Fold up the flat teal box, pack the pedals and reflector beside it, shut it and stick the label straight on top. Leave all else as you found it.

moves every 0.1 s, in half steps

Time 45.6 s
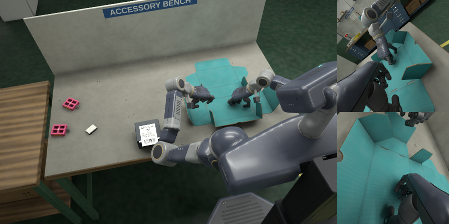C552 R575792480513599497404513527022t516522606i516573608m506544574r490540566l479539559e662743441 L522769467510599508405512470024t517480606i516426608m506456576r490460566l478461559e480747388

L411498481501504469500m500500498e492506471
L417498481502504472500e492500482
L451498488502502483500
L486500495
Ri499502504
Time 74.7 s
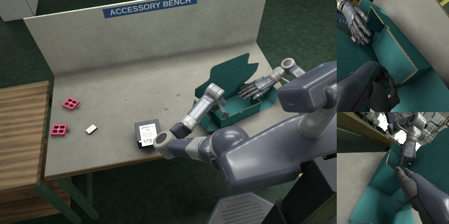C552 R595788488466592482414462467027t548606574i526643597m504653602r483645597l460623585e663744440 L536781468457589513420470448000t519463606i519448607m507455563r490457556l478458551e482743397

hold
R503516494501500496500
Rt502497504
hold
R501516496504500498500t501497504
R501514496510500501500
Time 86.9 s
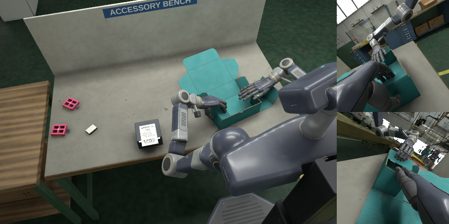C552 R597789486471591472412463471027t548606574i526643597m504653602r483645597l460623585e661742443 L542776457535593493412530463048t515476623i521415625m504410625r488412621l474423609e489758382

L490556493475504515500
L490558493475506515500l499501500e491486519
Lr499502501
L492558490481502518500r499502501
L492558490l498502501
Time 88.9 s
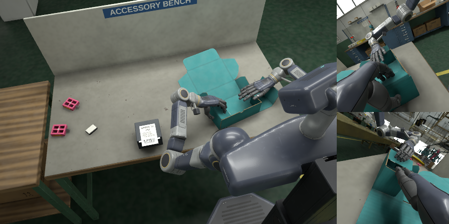C552 R597789486471591472412463471027t548606574i526643597m504653602r483645597l460623585e661742443 L541776457535593488412529463050t515476623i522414625m505407625r488409621l475420609e488756384

Rt502497505
hold
Ll498502501
Rt502496505
hold
Ll498501500
hold
hold
Ll498502501
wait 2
Ll498501500
Ll498500500
Ll498501500
hold
Rt501497505
hold
Ll498502501
Rt502496505
hold
Ll498501500
Ll498500500
hold
Ll498501500
hold
Rt501497505
Ll499502501
Ll499503501
Rt502496505 Ll499502501
Ll498501500
Ll498500500
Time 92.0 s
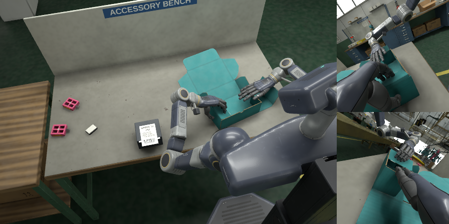C552 R597789486471591472412463471027t548606574i526643597m504653602r483645597l460623585e661742443 L541776457535593488412529463051t515476623i522414625m505407624r488409621l474418609e488756384

hold
Rt502497505 Ll499501500
hold
hold
Rt502496505 Ll498502501
hold
hold
Ll499501500
Ll499500500
hold
Ll499501500
hold
hold
Rt502496506
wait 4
Rt502496506
hold
Rt503495506
Rt502496505
Rt502495505
Rt504495505
Rt505495506
Rt505495506
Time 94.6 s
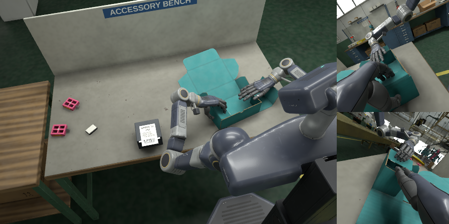C552 R597789486471591472412463471027t549606574i526643597m504653602r483645597l460623585e661742443 L541776457535593488412529463051t515476623i522414625m505407624r488409621l474418609e488756384

Rt503495506
hold
Rt504495505
Rt504495505
Rt503496505
hold
hold
Rt501497505
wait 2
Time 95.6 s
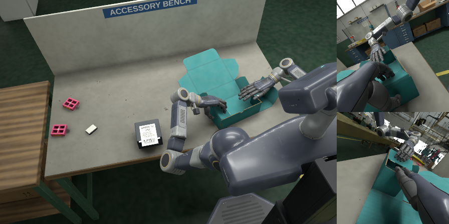C552 R597789486471591472412463471027t549606574i526643597m504653602r483645597l460623585e661742443 L541776457535593488412529463051t515476623i522414625m505407624r488409621l474418609e488756384

Rt501497505
hold
L494552492487502518500
Rt502496505 L498540490498498514500
L502526491508494512500
Rt502496505 L507512493513492509500r499502501l499501500
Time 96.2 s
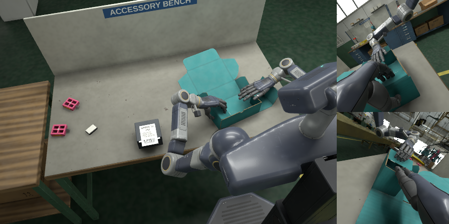C552 R596789486471591472412463471027t550606574i526643597m504653602r483645597l460623585e661742443 L542776457535593494413531462048t515476623i521416625m504410625r488411621l473419609e489758381

L507500495517492505500r499502501l499501500
L505490494520490499500t500510501i500502500m500508499r500509500l499499500
L503482494521490492500t500510501m500506499
Rt499497505 L497480494520490483500t500510501
L488484492522490476500t500503500m500500501r500502500
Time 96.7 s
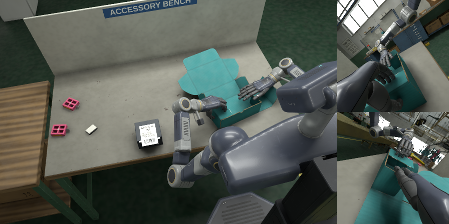C552 R596789486471591472412463471028t551605574i526643597m504653602r483645597l460623585e661742443 L543772457539591514418541461049t515486624i521421625m504422625r488419621l472418609e496765371

Rt499497505 L478488488520490475500t500499500m500499500
L468492484517490475500
L455498478512492478500t500496499i500502500m500502499r500507500l500506500e534516466
L445500471508494483500t500492499i500504500m500503500e520508472
L441502470505496491500t500492499i500505500m500502500r500499500l500499500e505502480
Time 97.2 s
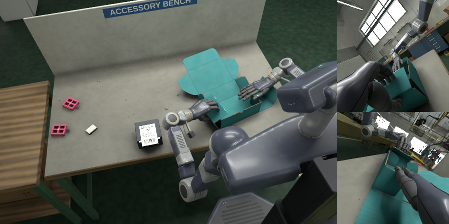C552 R596789486471591472412463471027t549606574i526643597m504653602r483645597l460623585e661742442 L533769453557576532434565463047t515484624i521422625m504422625r488425621l472423609e507771361

L442500472t500495500i500502500
Rt500497506 L444492473496500504500t500504500i500497500m500497500
L449480475492500512500
L462468482488500519500
L477458487486502525500
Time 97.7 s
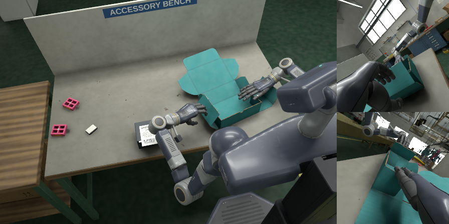C552 R596789486471591472412463471027t550606574i526643597m504653602r483645597l460623585e661742442 L520766446553579531432561460048t515484624i521421625m504421625r488420621l472418609e500768359

R503516497511500499500t500496505 L494452497484502529500
R501514499519500503500 L509448505483500531500e429452525
R501512499520500505500 L523448510483498533500
R501510499520500505500t502496506 L532452513486498536500
R501508501522498506500 L543460518489498536500
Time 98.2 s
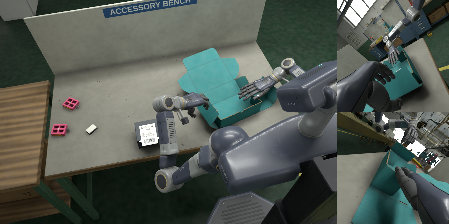C552 R596788487466592482413462467027t547606575i526643597m504653602r483645597l460623585e664744440 L520752447524596516417529453049t515485624i521421625m504420625r488420621l472418609e482755367

R501508501522498506500 L551466522492498536500
R501508501522500506500t503496504 L555468523492498536500
R500508500520500505500t504496504 L552470520493498531500
R503508497513500504500t505496503 L532482513497498519500
hold
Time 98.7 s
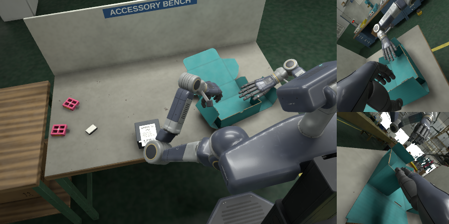C552 R595787489461592495416462462028t546605576i526643597m504653602r483645597l460623585e666746436 L532744452495599509413500450049t515485624i521421625m504420625r488420621l472418609e474738387

Rt506497503
L498500496
Rt506497502
Lt500501501
Rt505497501 Lt500504501i499495501m500506498r500502500
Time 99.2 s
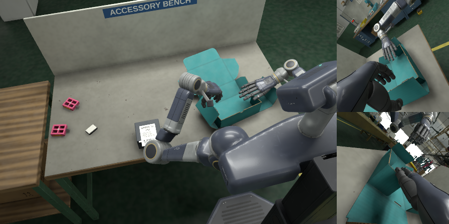C552 R595787489460592495416461462027t547606575i526643597m504653602r483645597l460623585e667747436 L531744452495599510413501450050t515485624i521421625m504420625r488420621l472418609e474738386

R501512496t506498501 Lt500512502i498486502m500521487r500515494l501508500
Lt500520500i496480500m501533468r501533477l504526492
Lt500522498i495481498m502527459r502535457l507543469
Li496487497m502515467r502524456l505534454
Rt506496503 Lt500508498m501505483r502508468l502515463
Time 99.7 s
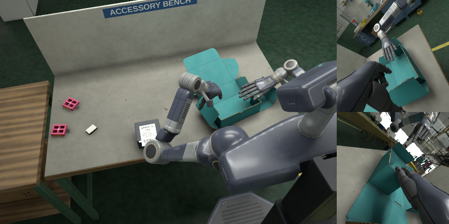C552 R595787489460592495416462462027t548607574i526643597m504653602r483645597l460623585e666747436 L531744452495599510413501450069t515510623i515396624m506455581r490460576l479463572e474739386

Lm500502493l500501480
Rt509495503 Lm500500495r500500495l500499494
Rt509495503 Lt500501500m500500496r500500498l501500496
Ll501500498
hold
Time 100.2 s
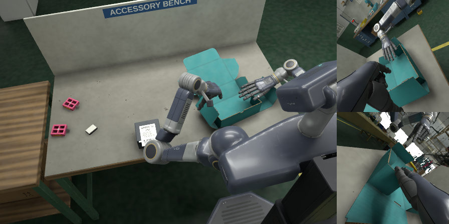C552 R595787489460592495416461462027t549606574i526643597m504653602r483645597l460623585e666747436 L531744452495599510413501450072t515513623i515395624m506457575r490460566l479461560e474739386

Lt500497501i500501500
L497518503497500494500t500488502i500509502e501510490
Rt506496504 L490544508494502486500t500489501i500511501
L488558508494502483500t500488500i500515496
L489560503494500486500t500492497i500512493
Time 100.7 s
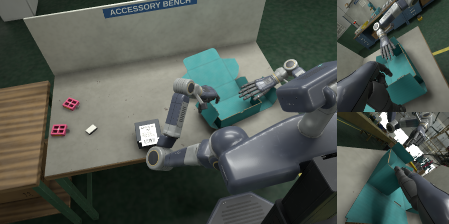C552 R595787489460592495416461462027t550606574i526643597m504653602r483645597l460623585e666747436 L530752453503600506413506451053t515500624i515407625m506457575r490460566l479461560e476744382

L490556499497500492500t500490491i500513484
L490550496t501488484i500505492
L480540490i500504492
L468528484t500496498i501503499r500500499e503510467
Rt506495503 L459520479t500492501i502512495m500500497r500500497l500500498e498506466
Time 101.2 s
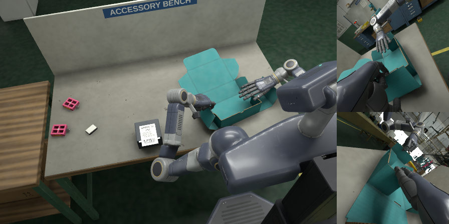C552 R595787489460592495416461462027t550606574i526643597m504653602r483645597l460623585e666747436 L523765451507600505414508451032t516486612i516421611m506457574r490460566l479461560e480752374

Rt507495503 L456518477t500487500i502515494l500500497
L458518478499500501500t500489498i501511495m500500497r500500497l501500497
Rt507496503 L459520479496500504500t500506496i499491501m500500502r500500502l500500501
Rt508496503 L461524481495500509500i498485503r500500502
Rt506497503 L462526482495500509500i498488503m500500503
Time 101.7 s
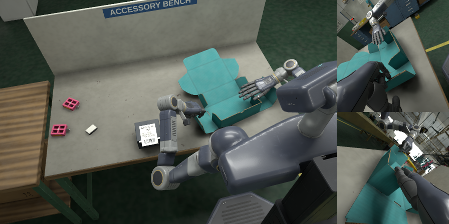C552 R595787489460592495416461462028t549605574i526643597m504653602r483645597l460623585e666747436 L512771445503600502413504450030t516484608i516421609m506457574r490460565l479461559e480753366

Rt506496503 L469528483495500509500i500497500m500499503r500499501
Rt504497503 L477530487495500509500i500501500
L483532492496500507500
Rt504498503 L487532494497500506500i500501500e501500490
Rt503498503 L490530493497500506500
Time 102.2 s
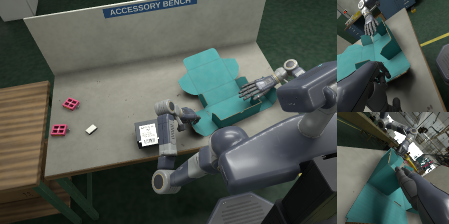C552 R595787489460592495416462462027t548606574i526643597m504653602r483645597l460623585e666747436 L506780442497600498413497450032t516486608i516420609m506456576r491460566l479461559e481754362

L490528493497500506500m500500499
L494520495
L499510499
Rt506496503 L506494503
Rt507496503 L514478505m500501500
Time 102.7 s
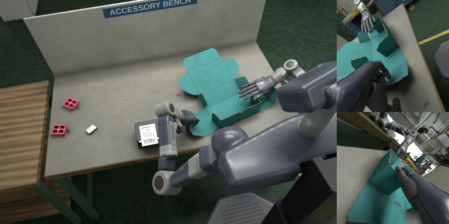C552 R595787489460592495416462462027t547606574i526643597m504653602r483645597l460623585e666747436 L505783442495600497413495450032t516486608i516421609m506456575r491460566l479461559e481755361

Rt508495503 L522464509
L529454513
Rt508495503 L535452515499500501500
Rt507496503 L542456516
L545458519500500503500
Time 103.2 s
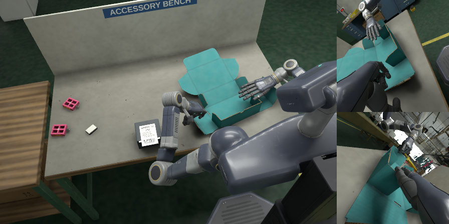C552 R595787489460592495416461462027t549606574i526643597m504653602r483645597l460623585e666747436 L513772446494600497413494450032t516486608i516421609m506457575r491460566l479461559e478751369

Rt506496503 L546460520499500504500
Rt505497503 L543450521497500506500e482460559
L539432519496500507500t500499500i500501499
Rt505497503 L533432530496500510500t501490499i501509499
L523448548498500514500t501488498i501512499
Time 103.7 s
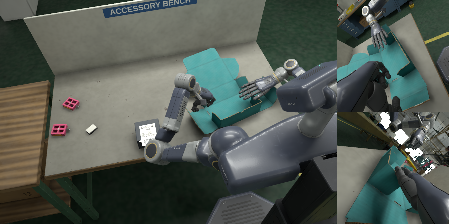C552 R595787489460592495416462462027t548606574i526643597m504653602r483645597l460623585e666747436 L523757452488599494414486451029t516484608i516423608m506457575r491460566l479461559e474739386

L516470569502500518500i501510499
L511492586505500521500t501492499
Rt504497503 L507506590505500521500t500500501i500501499e525454571
L507510587505500521500t500501499i501506498m500499498r500500499l500499499e528458564
L506514573505500518500t500502500i501503501m500499500r499500500l500500501e528472550
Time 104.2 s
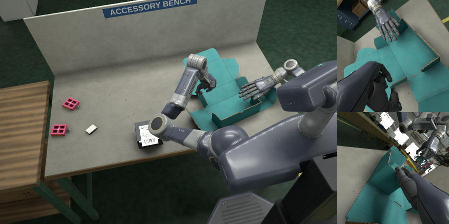C552 R595787489460592495416461462027t548606574i526643597m504653602r483645597l460623585e666747436 L526754477468595496418471450013t517474606i518435607m506457573r490459566l479461559e479726407

L505520556505500513500t500497500i500502501l500500501e526484537
L502528537503500508500t500498499i500502500m500500501l500500501
L499534518503500506500t501489496i502510495m500500498r500500498l500499498
L499538507t500498500i499500500m500501500r501500500l501500500
Rt504497503 L500536500t500497499i500503499m500500499r500500499l501500499
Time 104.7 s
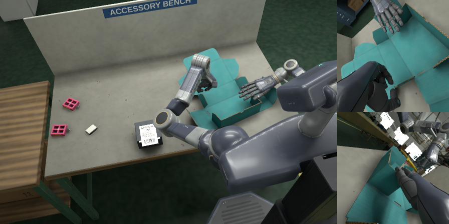C552 R595787489460592495416461462027t547606574i526643597m504653602r483645597l460623585e666747436 L526763484463593498420467449004t518468605i518440606m506457573r490460565l479461559e484726412

L501528499t500504502i499494503m500500501r500500501l500500501
hold
Lm500500501l500500501
hold
Rt504497503
hold
Rt504498503 L499502499i500501500
R503512494t503498503 L500516497t500497499i500504498m500500499r500500499l500500499
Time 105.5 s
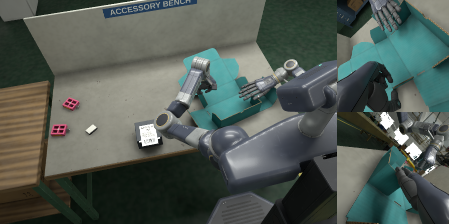C552 R595787489460592495416461462027t547606574i526643597m504653602r483645597l460623585e666747436 L526766484463593498420467449010t518471606i518435608m506457574r490460566l479461560e484728411

R503514494 L501528499t500499500i500501500m500500501r500500501l501500500
L501530499t500496499i500504499m500500499r500500499l500500499
R501514496t504496503 L501528499t500497501i500503501m500500501r500500501l500500501
Rt506496504 L501522499t500496500i501505500
R501516496t507495504 L500514500i501504501
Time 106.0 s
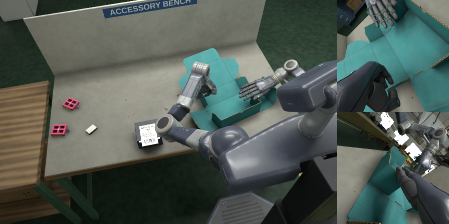C552 R595787489460591495416461462026t546607573i526643597m504653602r483645597l460623585e666747436 L526773484463593498420467449003t518467606i518440608m506457574r490460566l478461560e485732410

L500508500t500497500i501505500
R501518496 L501506499i500505500
Lt500498500i500505499
R503520494t506496505 Lt500498500i500505500
Rt506495505 Lt500496497i501505497m500500499r500500499l501500499
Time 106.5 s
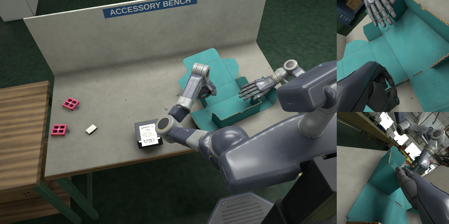C552 R595787489460591494416461462027t547607573i526643597m504653602r483645597l460623585e666747436 L526774484463593498420467449000t518464607i519445608m506457574r490460566l478461560e485732409

R501522496t505496505 Lt502487492i503512491m500500497r500500497l501500497
Rt506495506 Lt503480486i505518485
Rt505495506 L500500497m500500497r500500497
R504522496t505495506 L505498488501500501500t503479487i505520486m500500497r500500497l501500497
Rt505494506 L509498481504500504500m500500497
